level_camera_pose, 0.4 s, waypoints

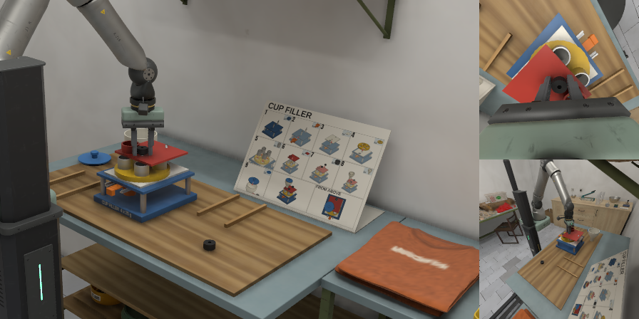R -236 616 1661, 0 100 -1, -97 -1 -24, 31. Base. Camera 1590, 2 35 94, 100 -5 0
R441654665500600499403499476031 B500500500

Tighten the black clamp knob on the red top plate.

R442654665500600499428499430044
